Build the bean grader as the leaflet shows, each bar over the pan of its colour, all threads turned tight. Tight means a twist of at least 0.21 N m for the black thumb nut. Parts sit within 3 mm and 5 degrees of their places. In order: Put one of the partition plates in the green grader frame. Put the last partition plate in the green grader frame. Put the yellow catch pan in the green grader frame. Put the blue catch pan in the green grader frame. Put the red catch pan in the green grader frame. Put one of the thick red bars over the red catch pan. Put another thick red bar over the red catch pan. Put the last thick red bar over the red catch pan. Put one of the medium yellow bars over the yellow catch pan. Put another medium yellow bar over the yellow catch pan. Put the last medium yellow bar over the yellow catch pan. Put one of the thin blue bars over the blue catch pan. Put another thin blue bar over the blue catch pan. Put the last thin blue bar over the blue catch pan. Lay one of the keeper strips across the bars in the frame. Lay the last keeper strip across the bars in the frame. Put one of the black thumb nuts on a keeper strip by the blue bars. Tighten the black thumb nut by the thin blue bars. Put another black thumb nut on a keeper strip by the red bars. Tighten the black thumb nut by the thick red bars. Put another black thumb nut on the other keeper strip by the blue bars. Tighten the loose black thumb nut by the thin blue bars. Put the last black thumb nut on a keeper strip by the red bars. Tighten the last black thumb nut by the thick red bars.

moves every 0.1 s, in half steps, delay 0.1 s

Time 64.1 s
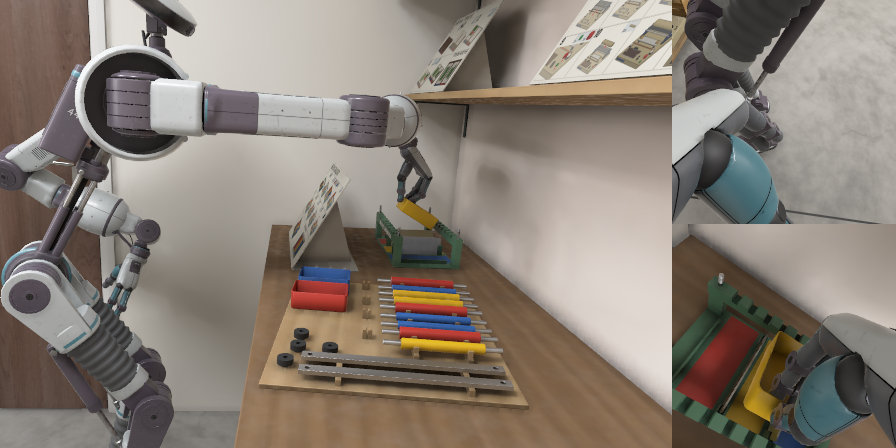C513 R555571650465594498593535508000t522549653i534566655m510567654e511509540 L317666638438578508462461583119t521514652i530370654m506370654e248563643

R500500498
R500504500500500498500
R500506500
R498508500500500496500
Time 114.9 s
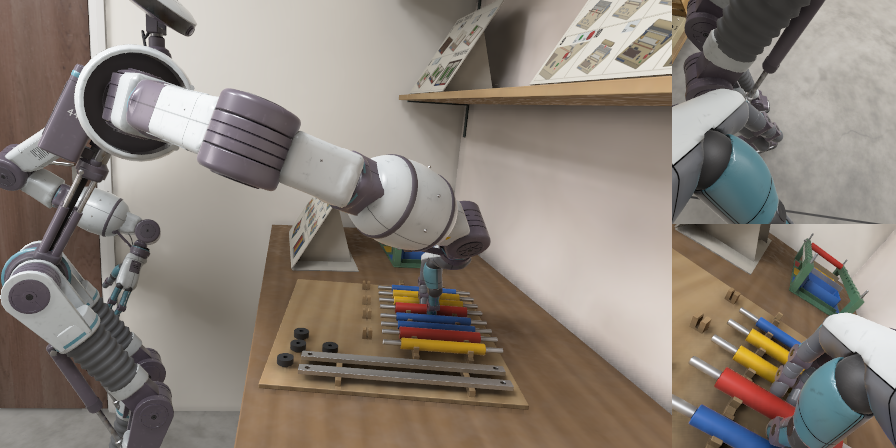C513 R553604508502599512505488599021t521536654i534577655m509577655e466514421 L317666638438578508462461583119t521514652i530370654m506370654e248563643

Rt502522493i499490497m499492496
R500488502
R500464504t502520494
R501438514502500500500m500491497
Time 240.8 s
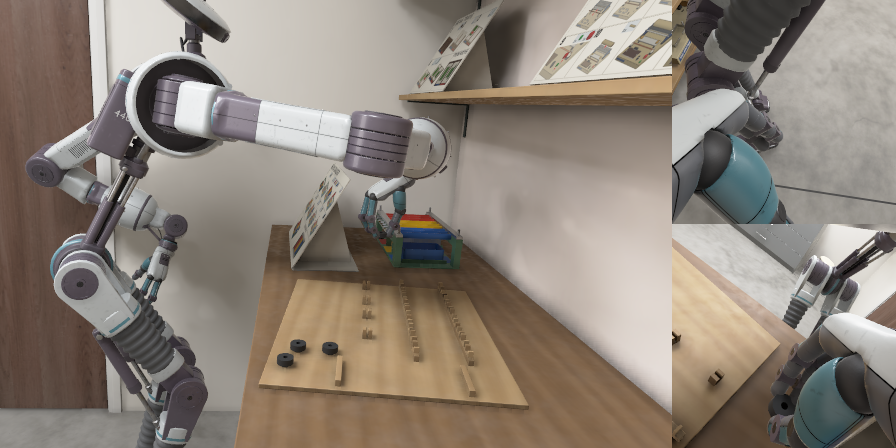C513 R532580577499600501402499482018t522539652i534578655m509577654e515517484 L333666661437578508461460583119t521514652i530370654m506370654e264563667

R548480601500508498500
R548480601502508498500
R546484595502508498500t502511497m500497499e527496591
R539502580502508498500i499493498e521498579
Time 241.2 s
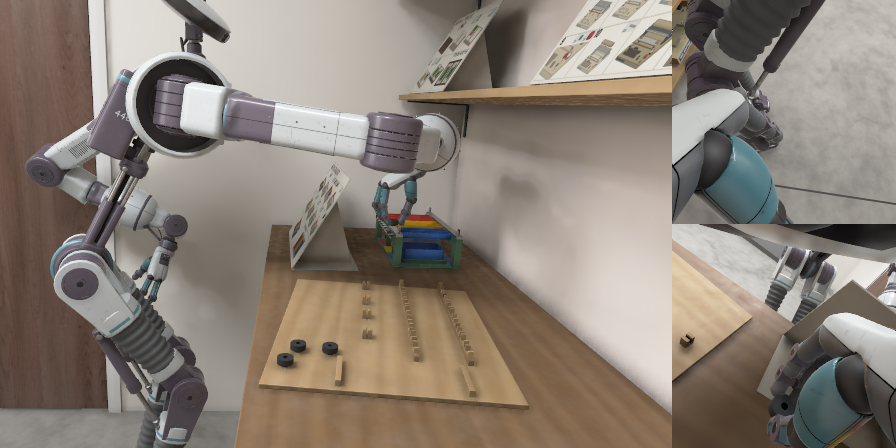C513 R543576601499600500401499489018t522538653i533578655m509576654e525517509 L333666661437578508461460583119t521514652i530370654m506370654e264563667

R530520558
R516520529
R504508508500502498500t501510497
hold
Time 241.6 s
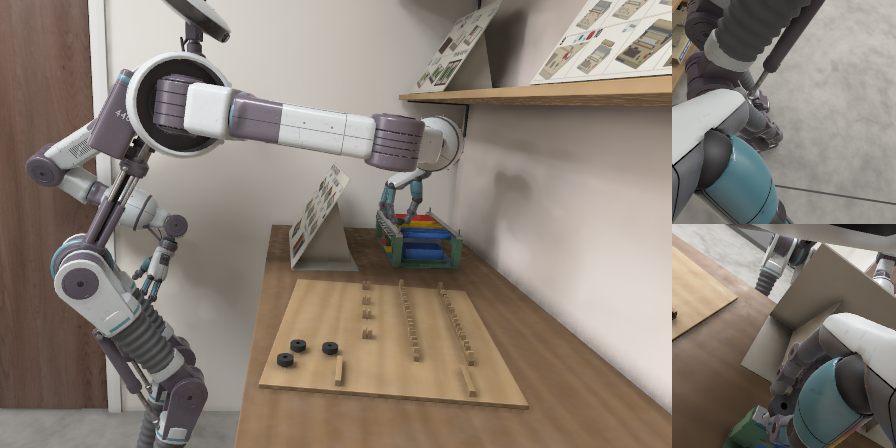C513 R548578609499600501400499491019t522538653i534578655m509577654e527518518 L333666661437578508461461583119t521514652i530370654m506370654e264563667

hold
hold
Rt501512497i498492498
R502502500
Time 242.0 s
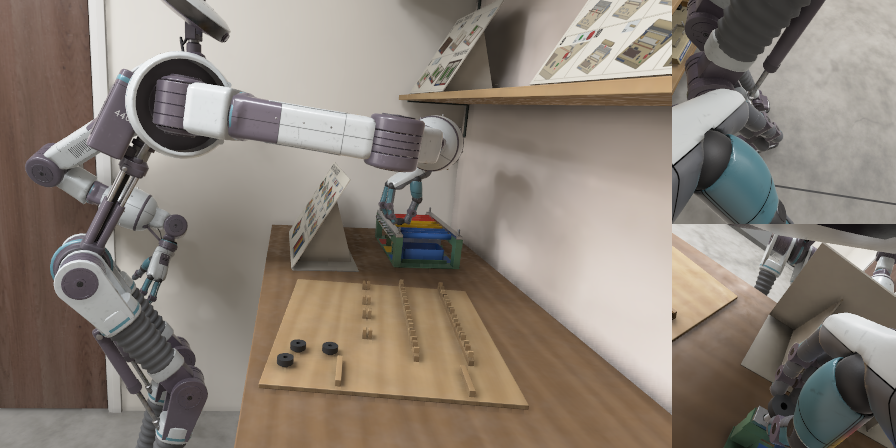C513 R547578609500600501400500492019t522538653i534578655m509577654e527518518 L333666661438578508461461583119t521514652i530370654m506370654e264563666

R502504500i498492497m500495498
R500506500
R500506500498500502500
R500508500t502513497
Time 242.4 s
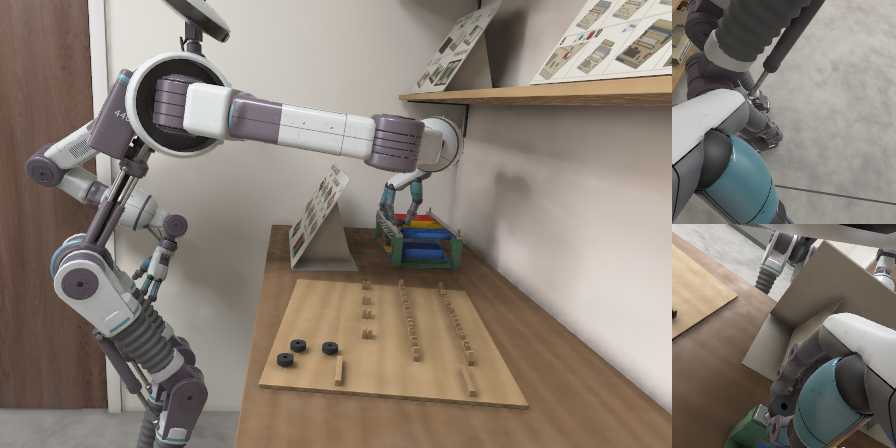C513 R548579609500600500400500492019t521538653i533578654m509577654e527519518 L333666661438578508461461583119t521514652i530370654m506370654e264563667

R500508500t502514496i499492498
R500510498t502515496m500495498
R502508498
R502508500t502514496
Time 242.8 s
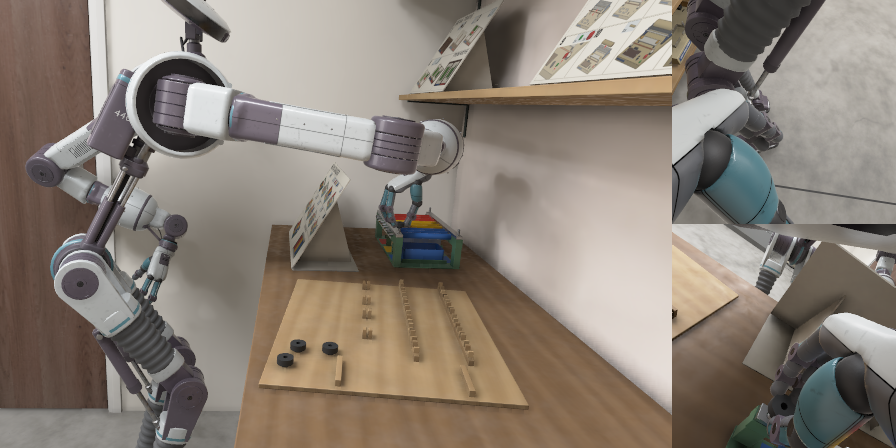C513 R548581609499600500400499492019t521538653i534578654m509577654e527520518 L333666661438578508461461583119t521514652i530370654m506370654e264563667

Rt502513496
hold
hold
hold
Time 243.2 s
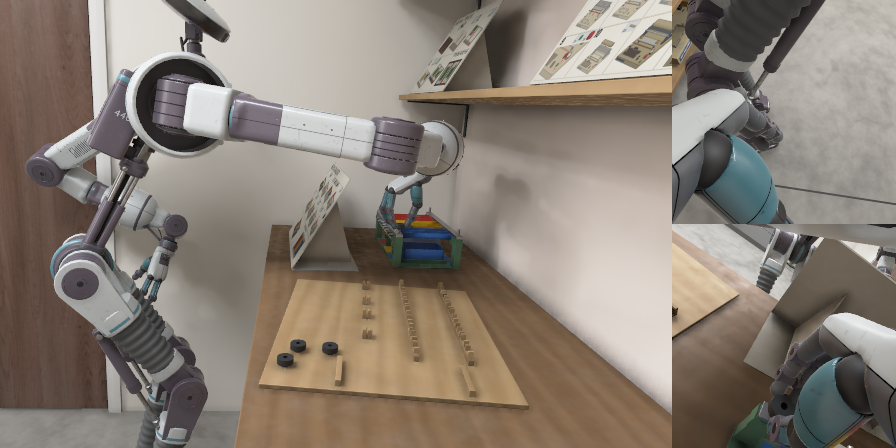C513 R548582609499600500400499492019t522538653i534578654m509577654e527520519 L333666661438578508461461583119t521514652i530370654m506370654e264563667

hold
R498500498
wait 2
R500498500
hold
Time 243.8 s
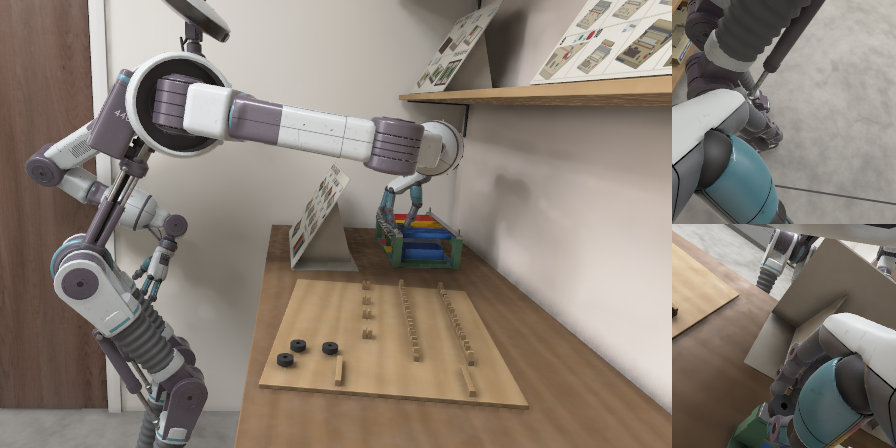C513 R547582609499600500400499492019t522538653i534578654m509577654e527520518 L333666661438578508461461583119t521514652i530370654m506370654e264563667

hold
R500504500
R500510500
R500512500
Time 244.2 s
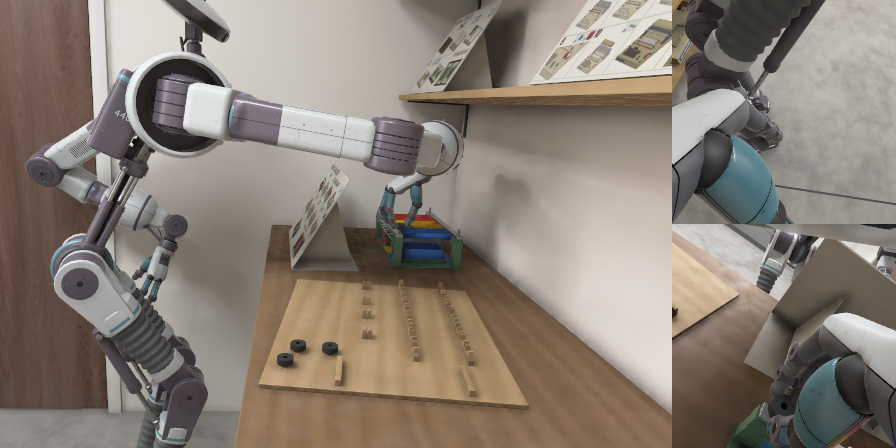C513 R547582609499600500400499492019t522538653i534578654m509577654e527520518 L333666661438578508461461583119t521514652i530370654m506370654e264563667

R500510500
hold
hold
hold
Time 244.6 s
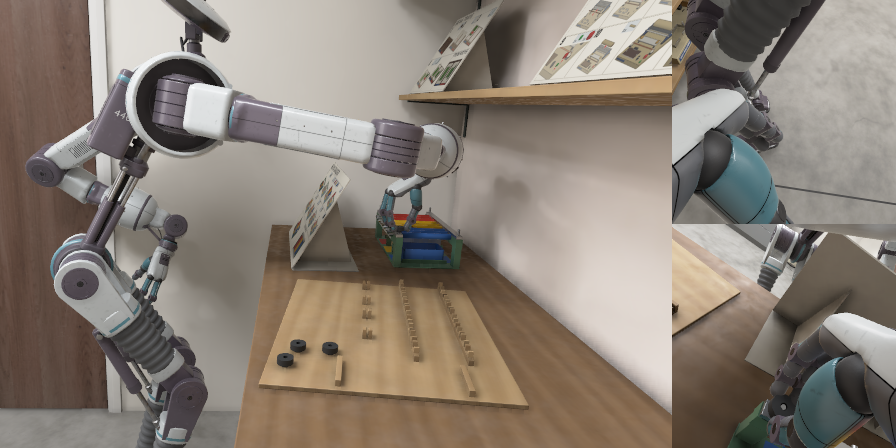C513 R548584609499600500400499492019t522538653i534578654m509577654e527521518 L333666661438578508461461583119t521514652i530370654m506370654e264563667

hold
Rt501507498i499496498m500498499
Rt500501500i500500501m500499500
Rt500499500i500501500m500501500
Ri500501500
Rt500499500m500501500
Ri500501500m500502500
Rt500496500i500506500m500506500
Rt500490500i500511500m500512500
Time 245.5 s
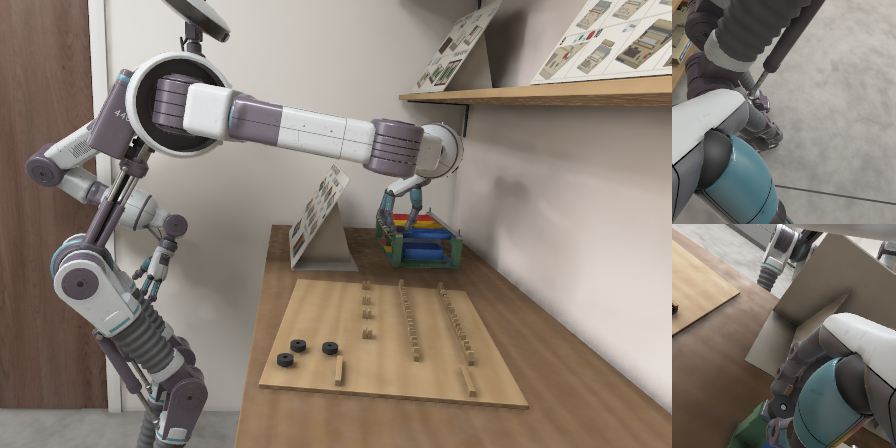C513 R547584609499600500400499492025t521535653i534581655m509580654e527521518 L333666661438578508461461583119t521514652i530370654m506370654e264563667

Rt500490500m500513500
Rm500507500
hold
hold
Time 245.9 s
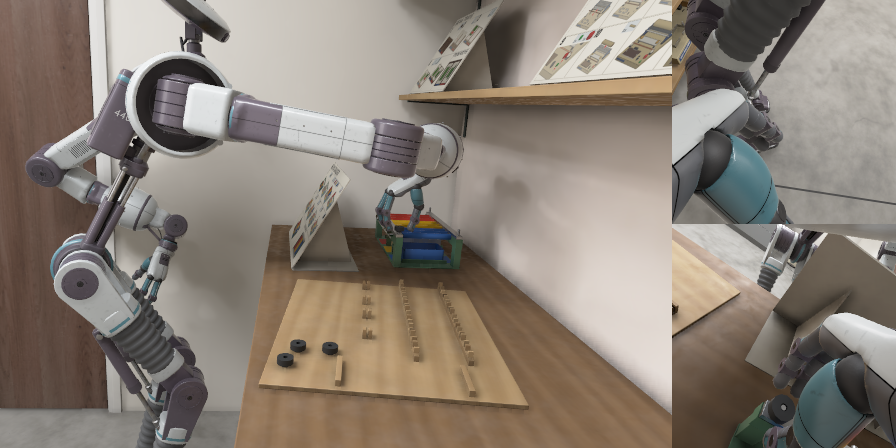C513 R547584609499600500400499492045t521525653i534590654m509591654e527521518 L333666661438578508461461583119t521514652i530370654m506370654e264563667

R498502500500500504500
R496502498501500510500
R496502498501500512500
hold
hold
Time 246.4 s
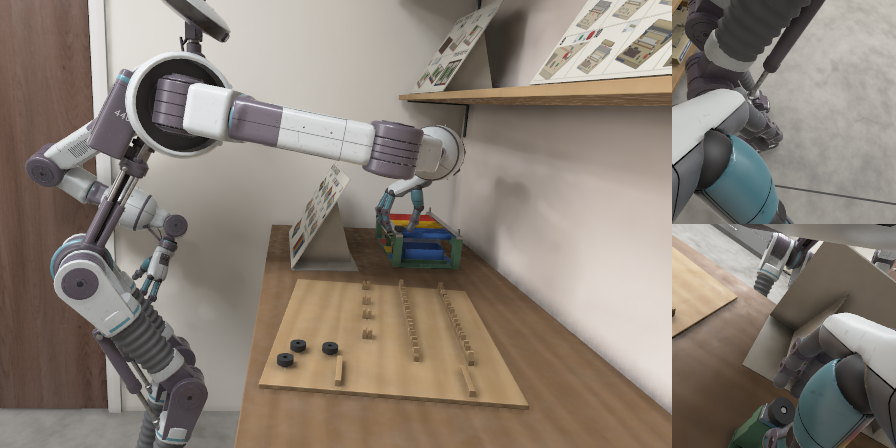C513 R547584608493600500401493492045t521525653i534591654m509591654e527522519 L333666661438578508461461583119t521514652i530370654m506370654e264563667

hold
R479498481e496492472
R460498466e491492450
R452498469e489498451
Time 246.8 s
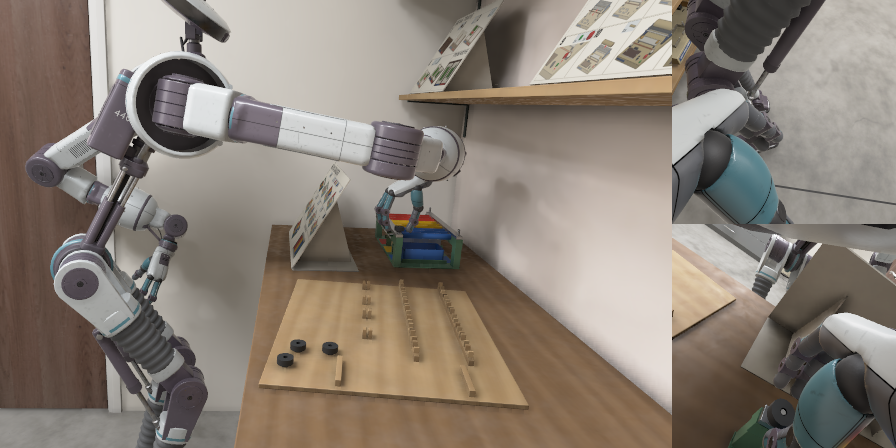C513 R545584607493600500401493492045t521525653i534591654m509591654e527522518 L333666661438578508461461583119t521514652i530370654m506370654e264563666

R451500489t501505500e492502470
R457502515t499508499
R468500536t497509499
R489500547t494507499
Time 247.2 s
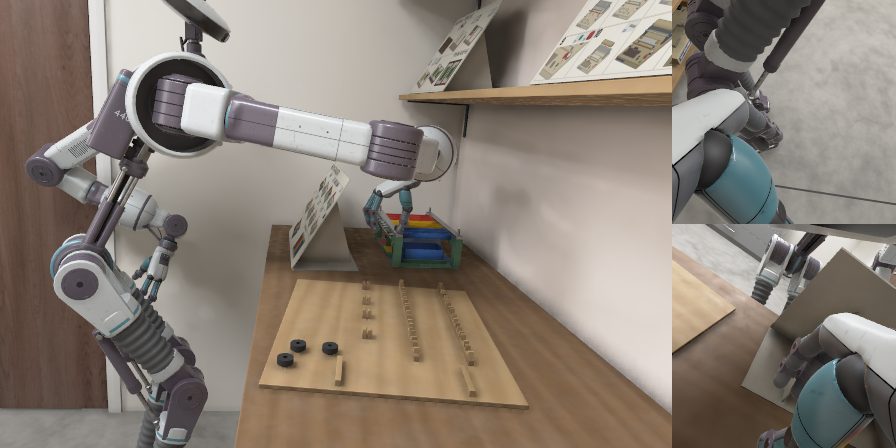C513 R536584603493600500400493493048t527522654i534591654m509591654e525522510 L333666660438578508461460583119t521514652i530370654m506370654e264563667

R511500547t490501500
R532502534t491496501
R545504513t493492501
R543504487502498500500t497490501e502492506
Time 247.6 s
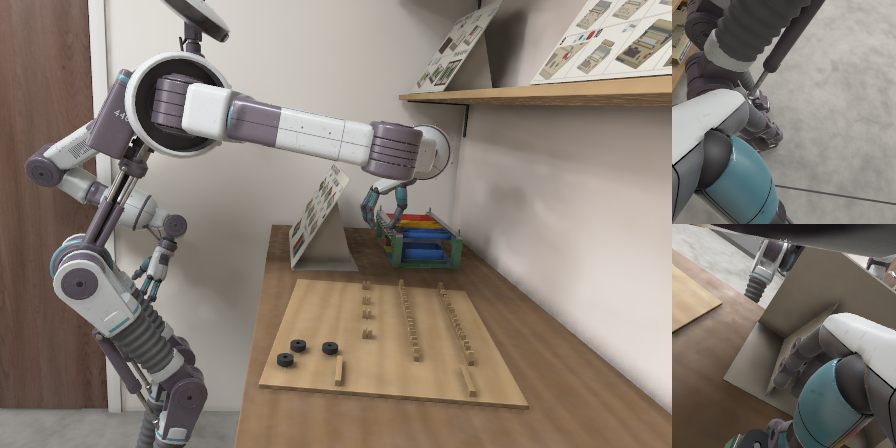C513 R538583612493600500401493492036t518534652i534591654m509591654e527523520 L333666661438578508461461583119t521514652i530370654m506370654e264563667

R532502468t501489501
R510500457t504491501
R487500455t508496501
R468500468t509501501
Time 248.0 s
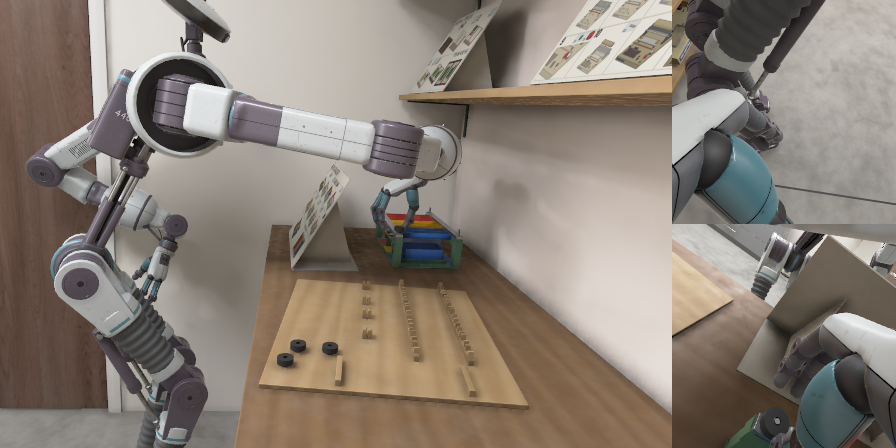C513 R543584608493600501401493491050t513520653i534591654m509591654e527522516 L333666661438578508461461583119t521514652i530370654m506370654e264563667

R457502487t509508501
R457502513t505511500
R468500534t501513499e505498520
R489500547t496511499
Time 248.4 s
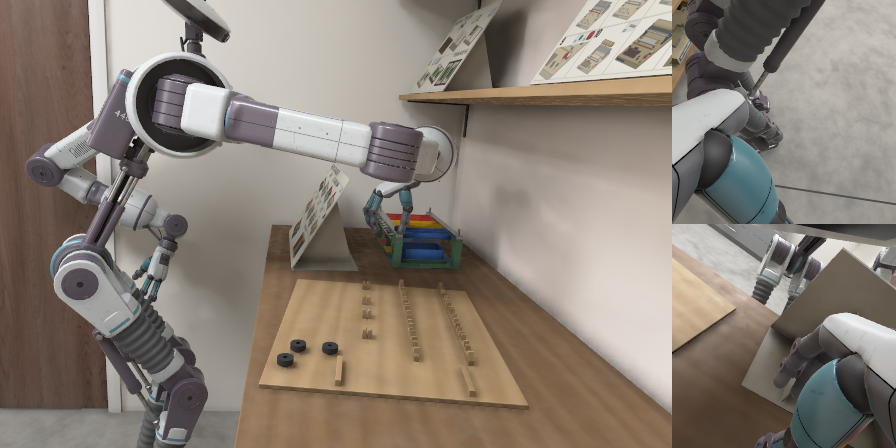C513 R536584604493600501401494492052t528518654i534591654m509591654e525523510 L333666660438578508461460583119t521514652i530370654m506370654e264563667

R509500550
R530504536t490498500
R545504513t490493501
R545504487t493489501
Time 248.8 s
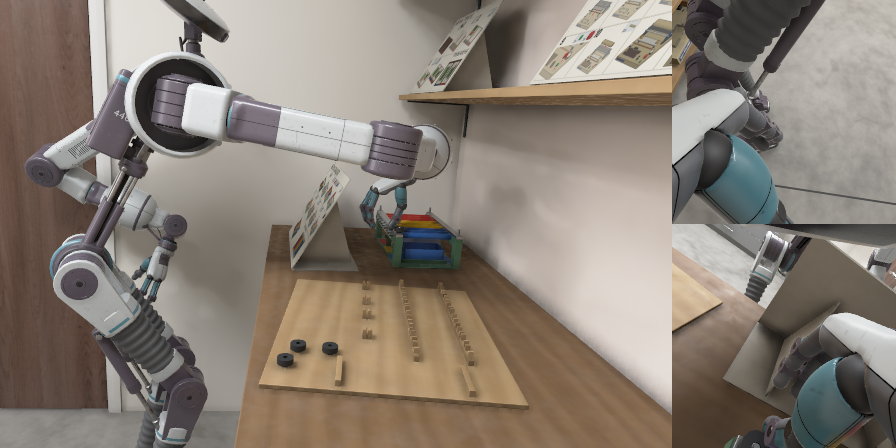C513 R536583612493600501401493492034t525536652i534591654m509591654e527522518 L333666661438578508461461583119t521514652i530370654m506370654e264563666

R534504466t497487502
R513504455t503488502e494492466
R491502452t508493502
R468500468t511500501
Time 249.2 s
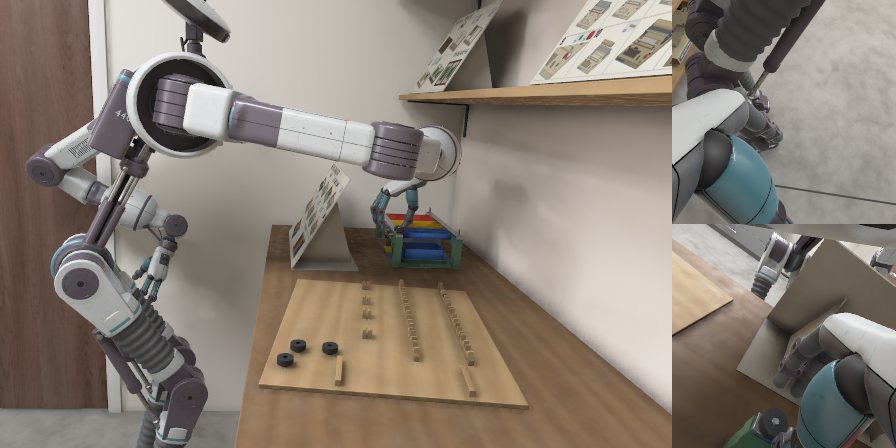C513 R543584608493600501401493491049t511521653i534591654m509591654e526522516 L333666661438578508461461583119t521514652i530370654m506370654e264563667

R455502487t510506500
R457500513t506510499
R468500534t501512499
R489500547t496511499e508502536
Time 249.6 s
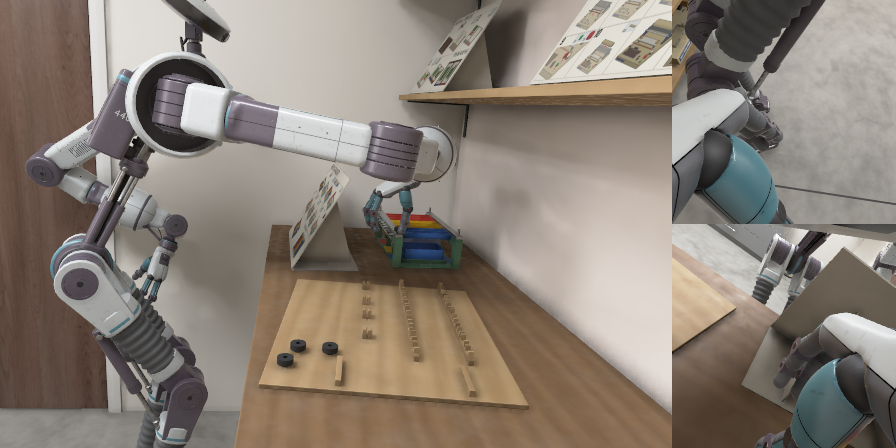C513 R535584604493600501400494492051t530519654i534591654m509591654e525523511 L333666660438578508461460583119t521514652i530370654m506370654e264563667

R509500550t493507499e511498547
R532502536t490499500e509498542
R545504515t489493501e506498532
R545506487t491488502e502498508
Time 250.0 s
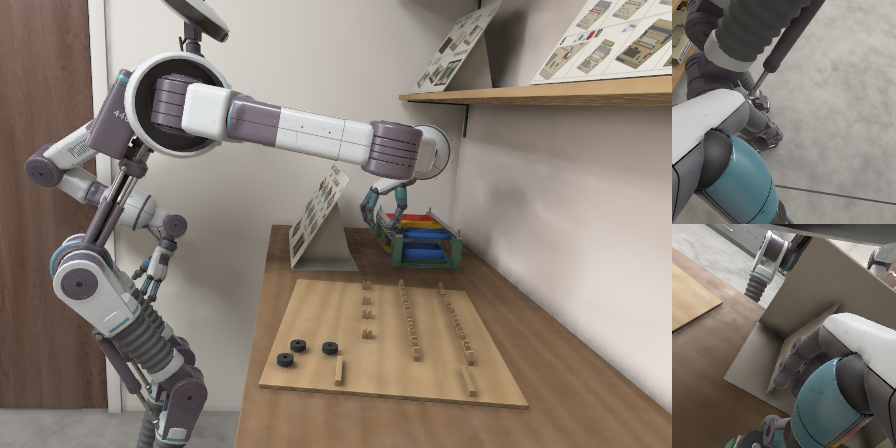C513 R536583612493600501401493492033t526537651i534591654m509591654e527522518 L333666661438578508461461583119t521514652i530370654m506370654e264563666

R534506466t496485503e497500484
R513504453t501486502e494500466
R491502452t507491502e491498456
R468502466t510498501e492500460
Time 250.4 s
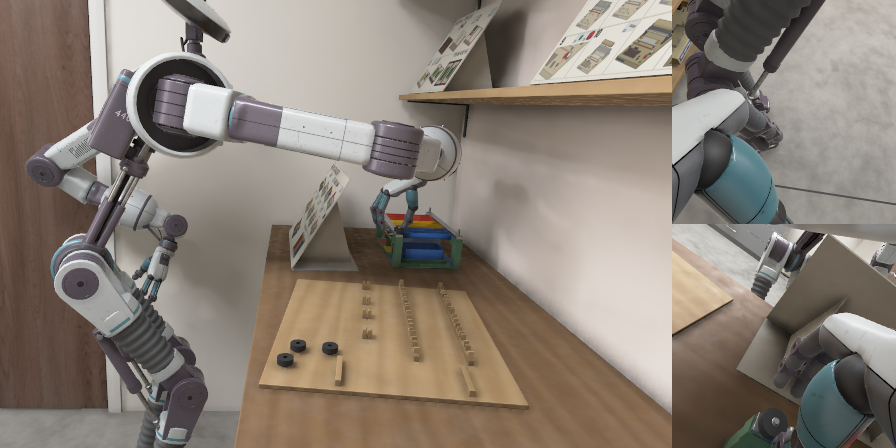C513 R543584606493600501401493491052t512518653i534591654m509591654e526522514 L333666661438578508461461583119t521514652i530370654m506370654e264563667

R455502487t510505501e492502470
R457500515t507510500e498504496
R466500534t502513499e505504522
R487500547t497513499
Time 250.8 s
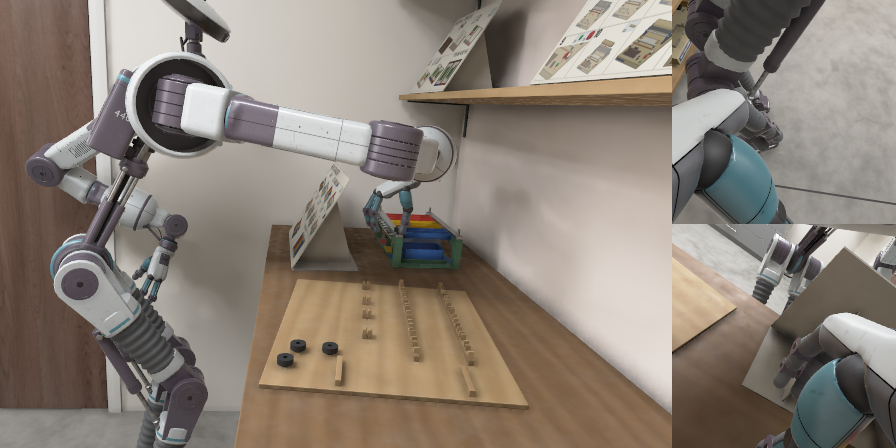C513 R535584604493600501400494492053t530517654i534591654m509591654e525522511 L333666660438578508461460583119t521514652i530370654m506370654e264563667

R509502550t493509499
R532502538t491501500
R547504517t489494500
R558502491t491488501
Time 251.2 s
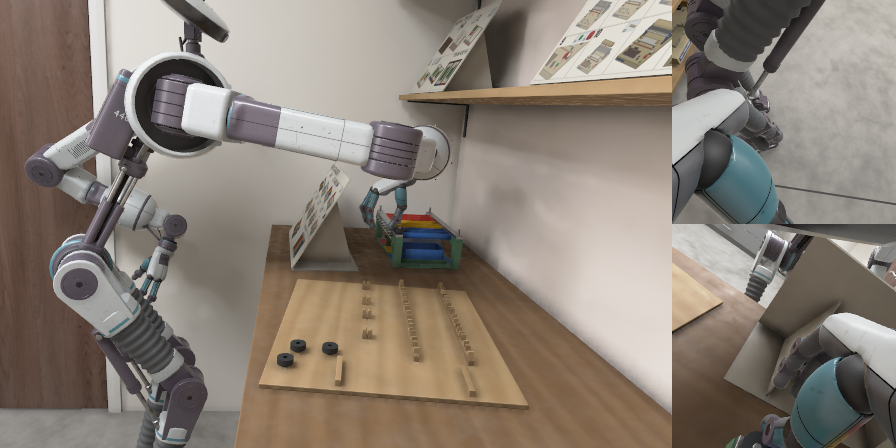C513 R537584613493600501401493492032t525539651i534591654m509591654e527523519 L333666661438578508461461583119t521514652i530370654m506370654e264563666

R556502471t495484502e502490500
R536500472t500485502
R513500485t503491501
Rt504499501
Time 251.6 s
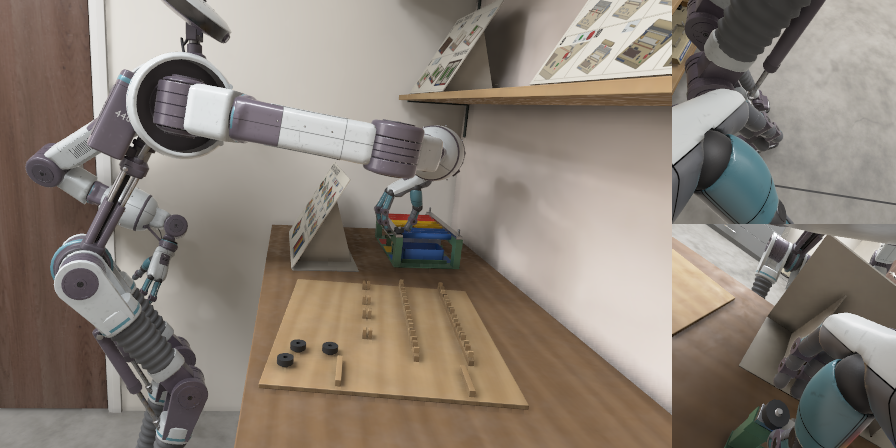C513 R546584608492600501401492492046t517524653i534591654m509591654e527522519 L333666661438578508461460583119t521514652i530370654m506370654e264563667

Rt504503500
Rt503504500
hold
R491502488
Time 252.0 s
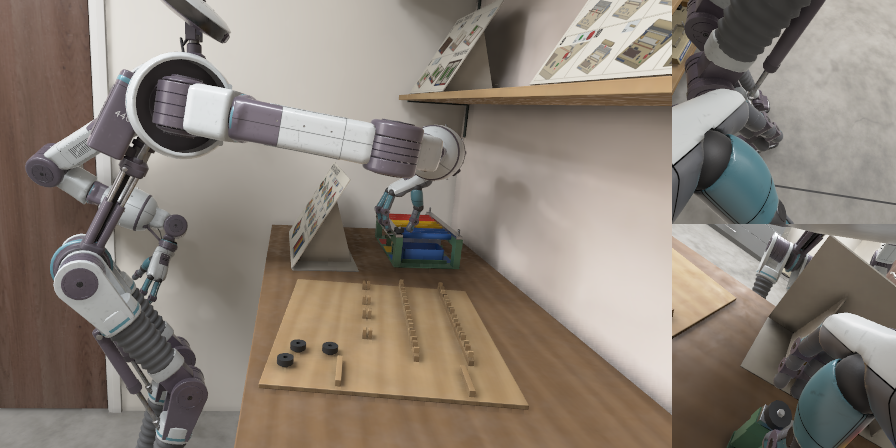C513 R546584608493600501401493492046t521524653i534591654m509591654e527521519 L333666661438578508461461583119t521514652i530370654m506370654e264563667

R474504471
R458504466
R451502477
R450502501500500502500t500505500
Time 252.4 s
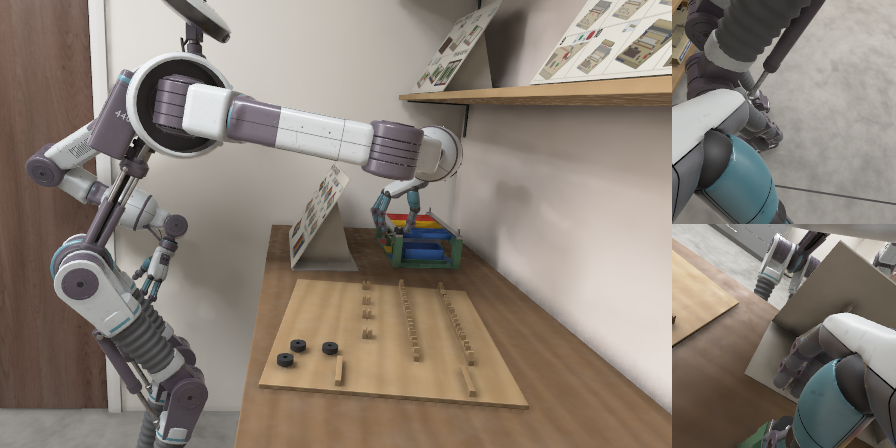C513 R542584604493600501401493492050t521521653i534591654m509591654e526522513 L333666661438578508461461583119t521514652i530370654m506370654e264563667

R458502529t498507499e503500510
R477500545t497507499
R501500554t493504499
R525502547t491498500
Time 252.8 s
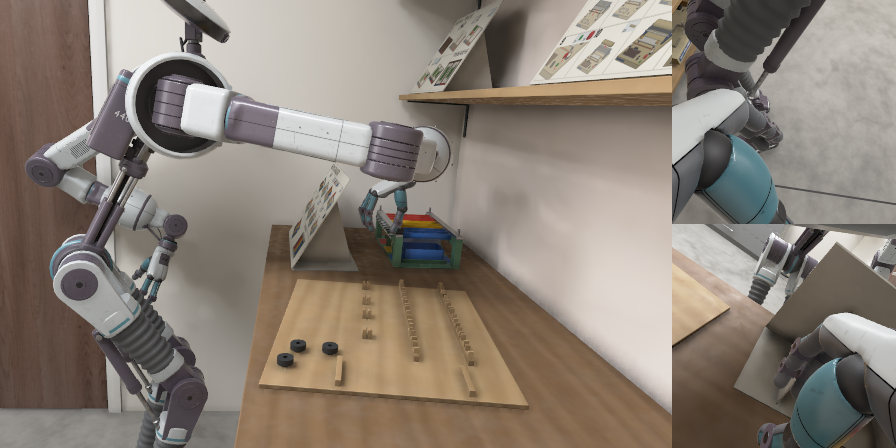C513 R534584608493600501401493493040t525531652i534591654m509591654e526523515 L333666660438578508461460583119t521514652i530370654m506370654e264563667

R544504525t493495501
R552502499t497494501
R554496473t499495501e502488502
R540494470t502495501
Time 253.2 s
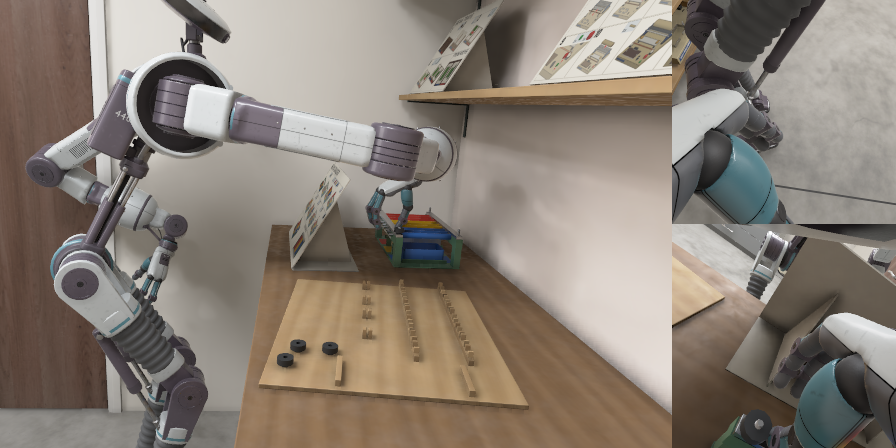C513 R541585613492600501401492492042t517528653i534591654m509591654e527523520 L333666661437578508461461583119t521514652i530370654m506370654e264563667

R519496483t503498500
Rt503500500
hold
hold
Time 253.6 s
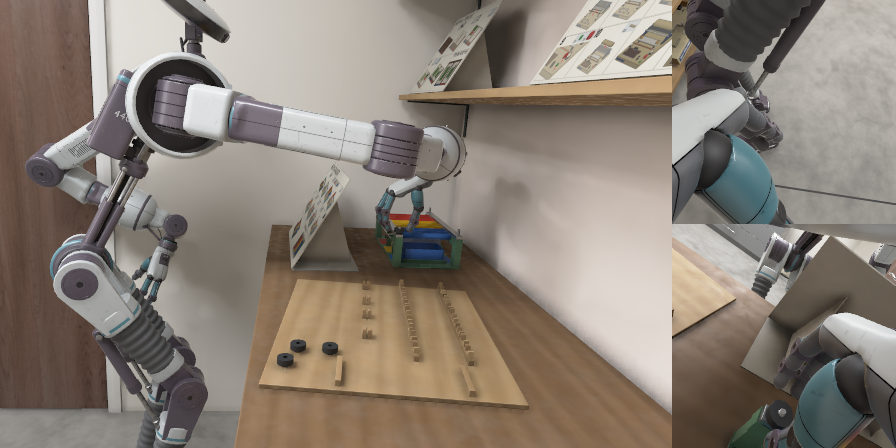C513 R546584608492600501401492492046t520524653i534591654m509591654e527522519 L333666661438578508461460583119t521514652i530370654m506370654e264563667

hold
R502502498500500492500t501502500i499498500m500499500
R504504500501500486500t501505500i499495500m500496500
R504502500501500488500t501509500i500492500m500492500
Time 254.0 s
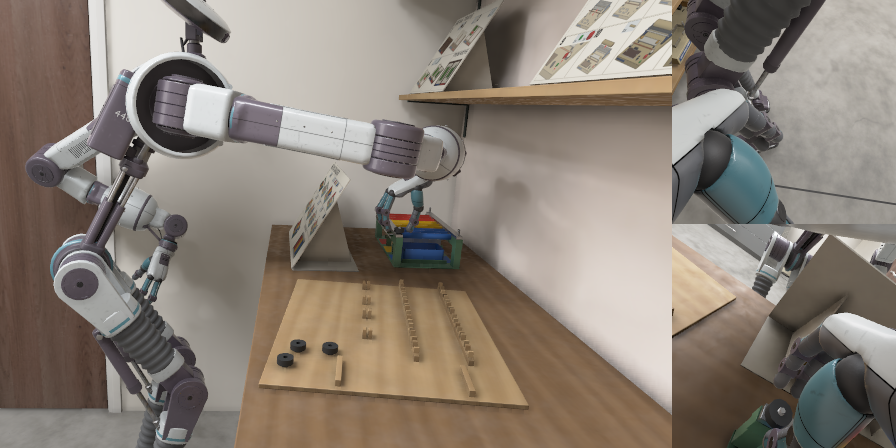C513 R547584608494600501400494492045t521525653i534590654m509591654e527521519 L333666661438578508461460583119t521514652i530370654m506370654e264563667

R502500500t500511500i500490500m500490500
Rt500511500i500490500m500489500
Rt500506498i500497499m500498499
Rt500498500i500499500m501500500
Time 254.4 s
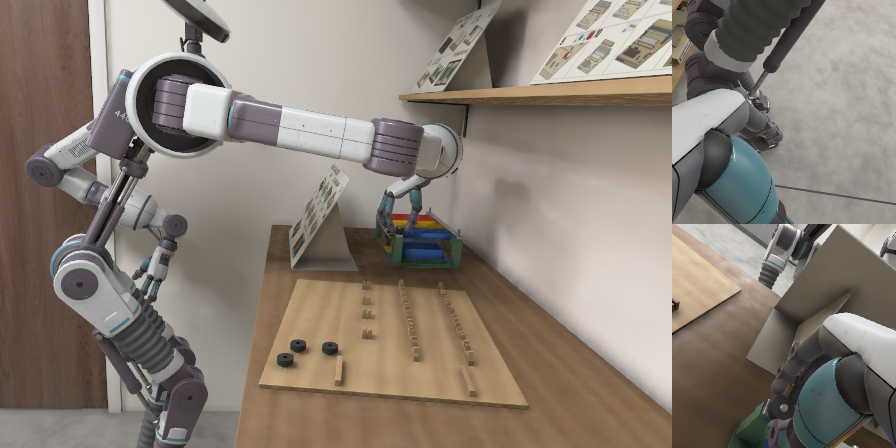C513 R547585608500600501400500492024t521536653i534580655m509581654e527521517 L333666661438578508461461583119t521514652i530370654m506370654e264563667

Rt500506498i499496499m500498499
Rt501516496i499491498m500492498
Rt503525492i498487496m499488496
Rt502519494i499490497m500492497
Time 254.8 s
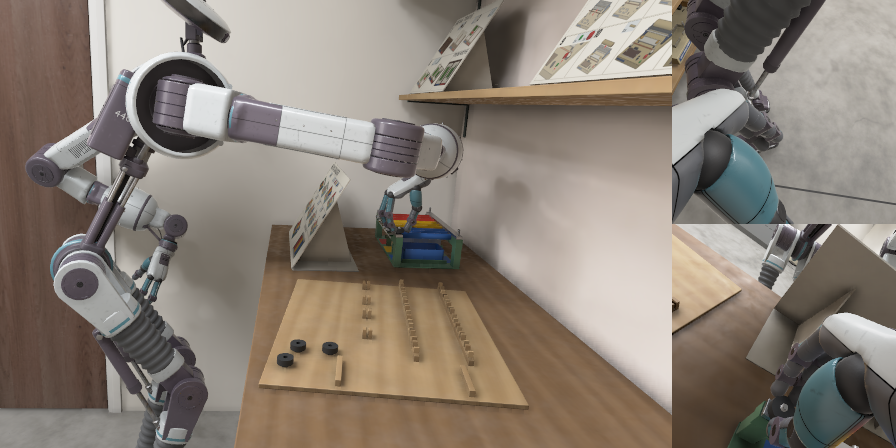C513 R547585608500600501400500492021t521537653i533578654m509579654e527521517 L333666661438578508461461583119t521514652i530370654m506370654e264563667

Rt502517495
R498500500500506500500i499491498m500493498
R498500500500528500500i498492498
R500500498500550500500t502516496m499494498e489502457
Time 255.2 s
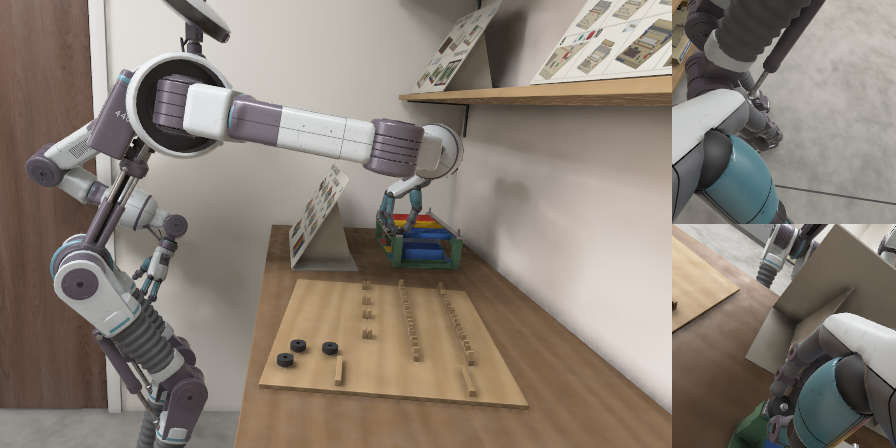C513 R547585608500600501400500496019t521538653i534577654m509578654e527521517 L333666661438578508461461583119t521514652i530370654m506370654e264563667

R498500498500564500500t502517495
R498500500500566500500i498491497m500493497
R498500500502566500500e480502433
R500500500502568500500t506516496i499493498m500494498
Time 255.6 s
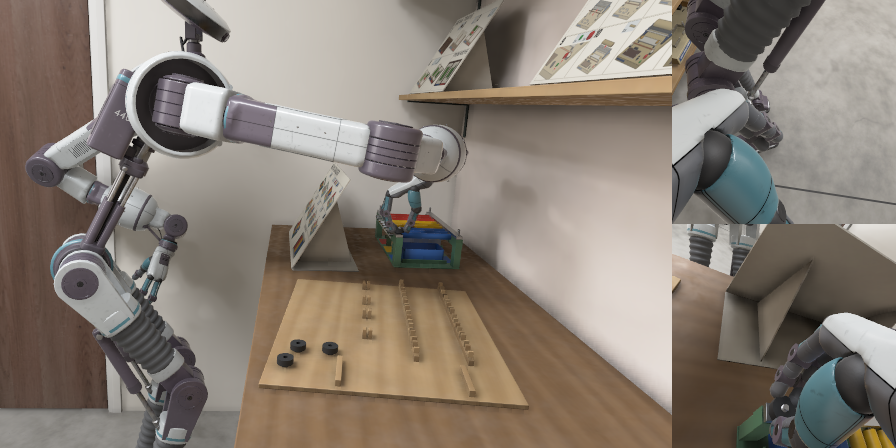C513 R547585608500600500408500539019t518538652i534577654m509578654e524522507 L333666661438578508461460583119t521514652i530370654m506370654e264562667

R500500500502568500500t507515496
R500500500504568500500i498494498e474494431
R500500500504566500500t509514497i498494498
R498500498502566500500t510514497
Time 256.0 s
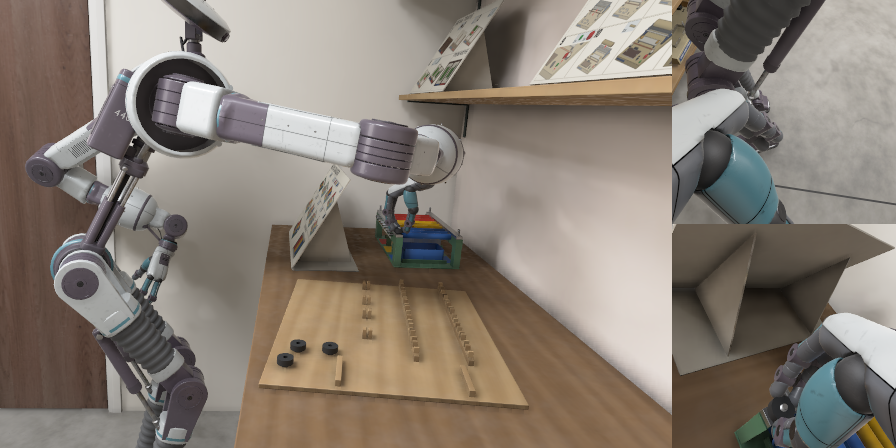C513 R548584608500600500437500577019t516538652i534577654m509578654e520521494 L333666661438578508461461583119t521514652i530370654m506370654e264562666

R496500498502568500500m500495498
R496500498502568498500t512513497e473482444
R498500500502566498500
R500500500502566498500i498495499
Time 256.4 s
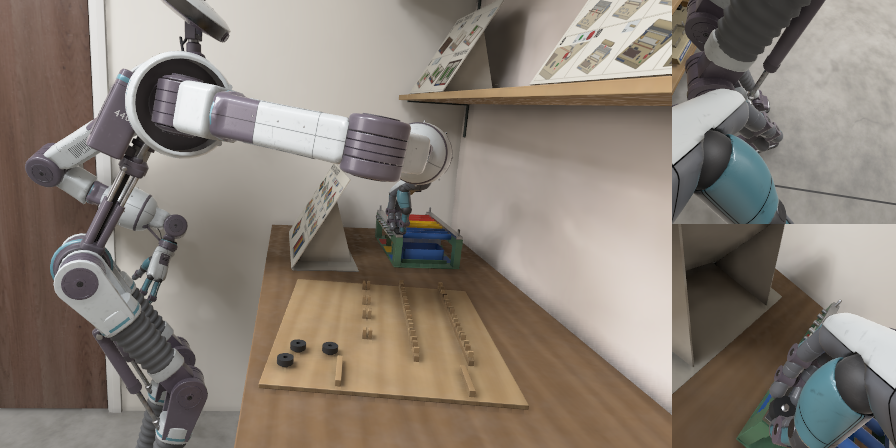C513 R547584608500600500479500598019t519538653i534576654m509579654e514519482 L333666661438578508461461583119t521514652i530370654m506370654e264562667

R500500502502568500500
R500500502502568500500e486482475
R504500502502568498500
R506500500502564498500t502512496m499492497
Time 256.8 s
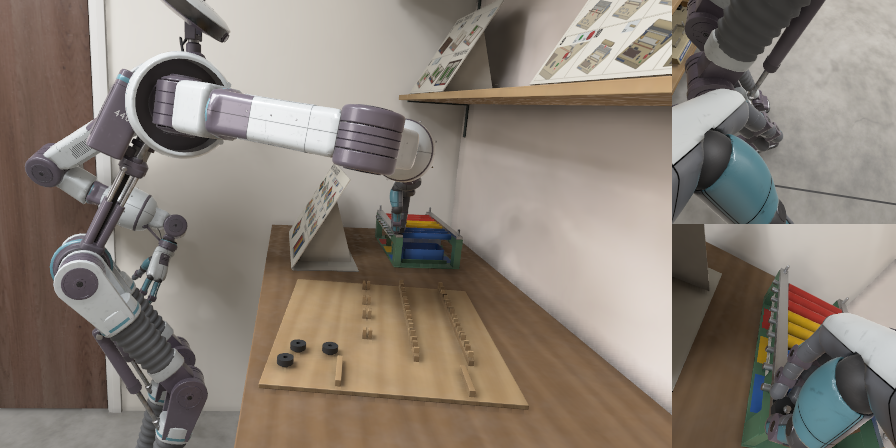C513 R546584608500600500532500595018t524539653i533575654m510580654e510515475 L333666661438578508461461583119t521514652i530370654m506370654e264563667

R504500500502542498500t502511497i499497499
Rt503514496i499496498m499491497
R502500500500504500500t504515496
hold
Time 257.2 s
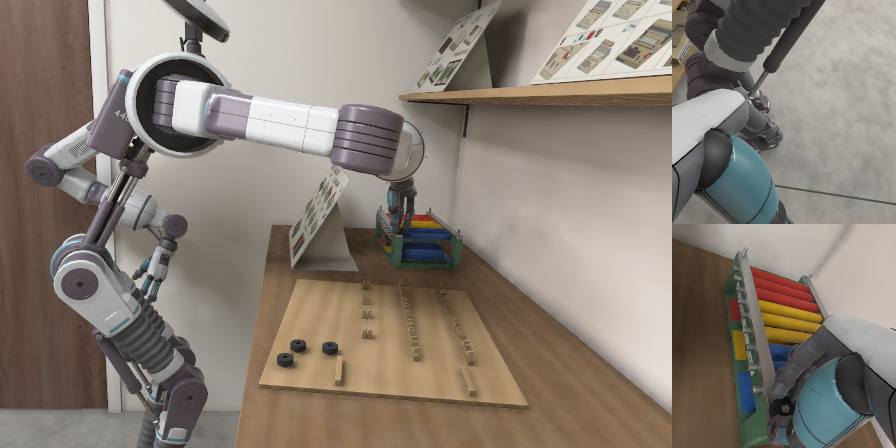C513 R546584608500600501549499587019t522538653i533575654m509579654e510515474 L333666661438578508461461583119t521514652i530370654m506370654e264563667

Rt503512497i499496499m500494498
Rt501504499i500499500m500498499
Rt500499500i500501500m500501500
hold
Rt500499500i500501500m500501500
R500502498498500500500i500501500m500501500
Rt500498500i500503500m500503500
Rt500494500i500508500m500505500
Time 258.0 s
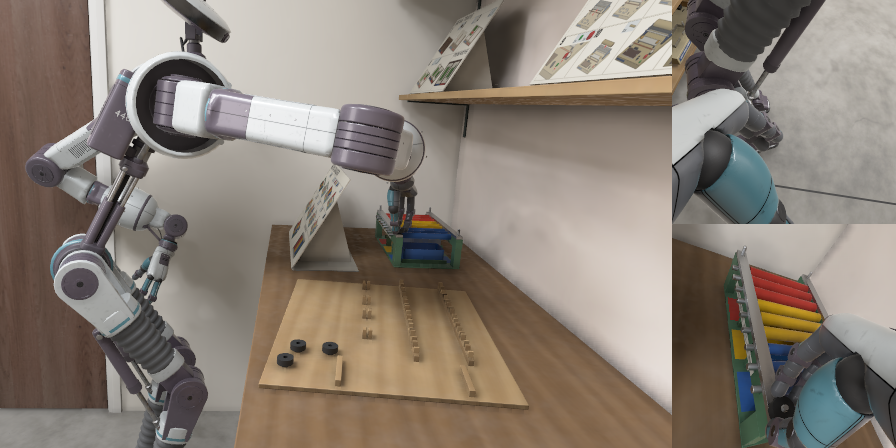C513 R546584608500600500549499587024t522535653i534578654m509582654e510515474 L333666661438578508461461583119t521514652i530370654m506370654e264563667

Ri500510500m500505500
R500500500i500507500m500503500
Rt499499500i500502500
hold
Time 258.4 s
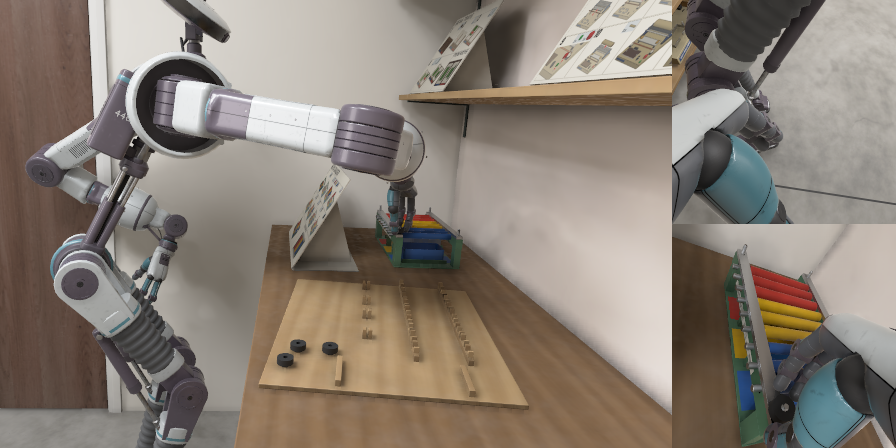C513 R546584608500600500549499587036t522530653i534587654m509586654e510515474 L333666661438578508461461583119t521514652i530370654m506370654e264563667

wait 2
R500486500
R500472500
R500462500
R500466500
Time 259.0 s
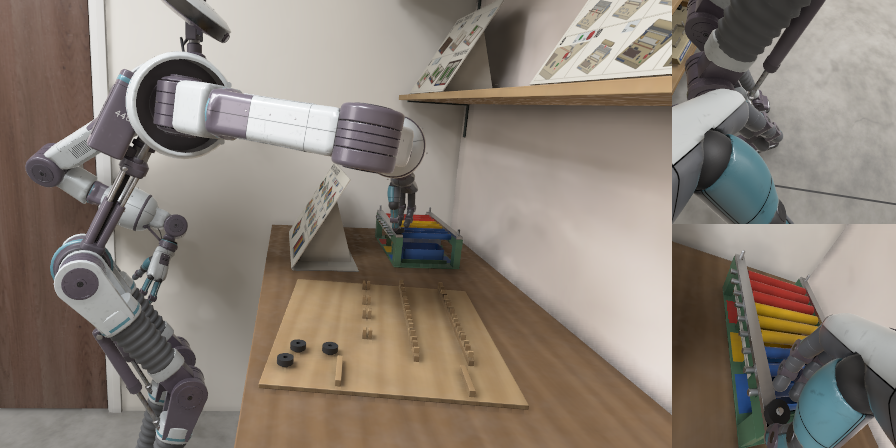C513 R547581608500600500549499587036t521530653i534586654m509586654e510514474 L333666661438578508461461583119t521514652i530370654m506370654e264563667

R500478500
hold
R500500500
hold
hold
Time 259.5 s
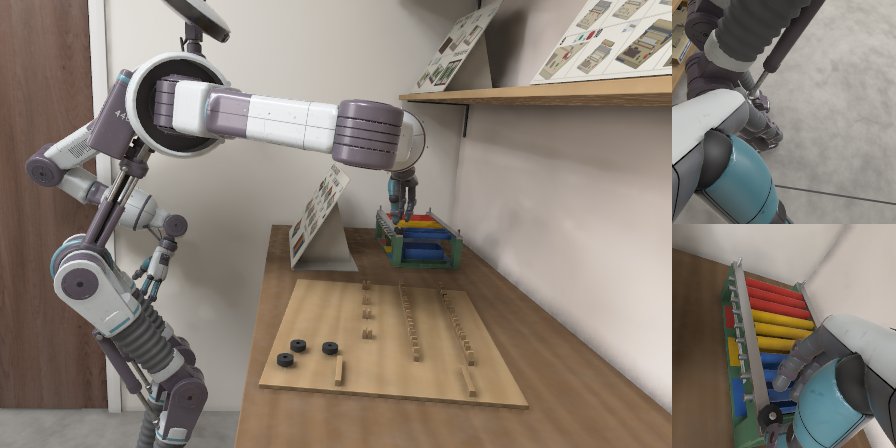C513 R546577608500600500549499587036t521530653i534586654m509586654e510513474 L333666661438578508461460583119t521514652i530370654m506370654e264563667

hold
Re498522500
Re496538498
R500502500e496542500
Re496536500
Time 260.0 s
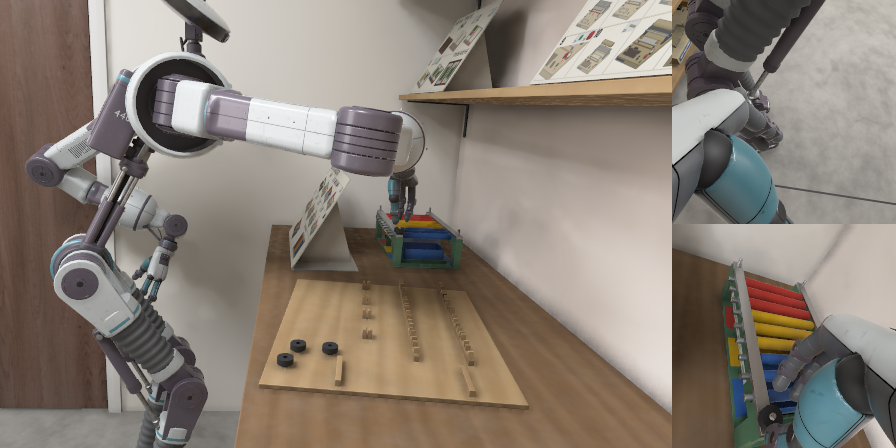C513 R546577608500600500549500587036t521530653i534586654m509586654e509517474 L333666661438578508461461583119t521514652i530370654m506370654e264563667

Re494538498
Re494538502
Re494538502
R500502502e496536504
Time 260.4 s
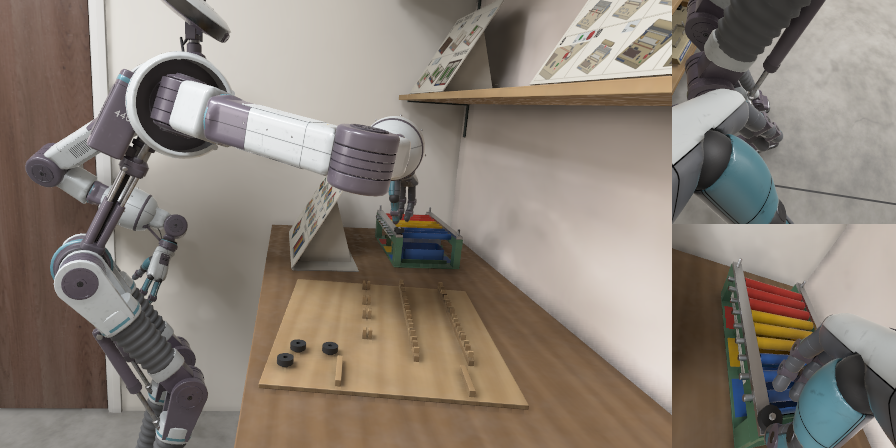C513 R547577608500600500549499587036t521530653i534586654m509586654e508526474 L333666661438578508461461583119t521514652i530370654m506370654e264562667

Re498524504
hold
R500498500
hold
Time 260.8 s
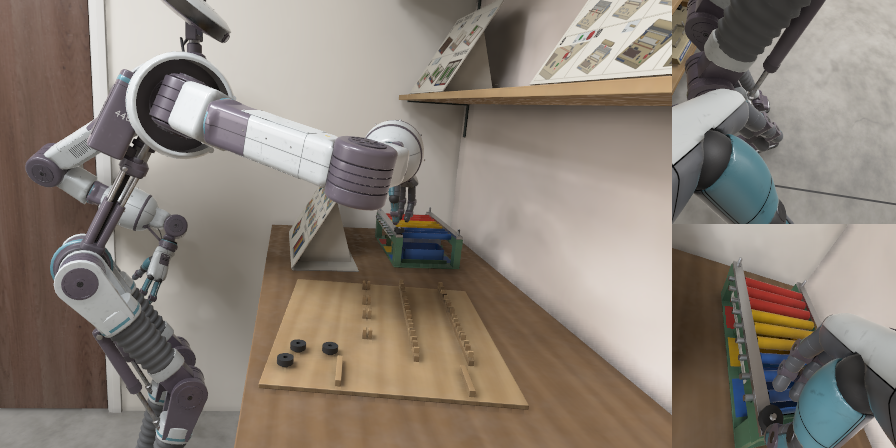C513 R547577608501600500549499587036t521530653i534586654m509586654e508529474 L333666661438578508461461583119t521514652i530370654m506370654e264563667

hold
R493482484t500499500
R484470463500496500500
R472478434500494500500
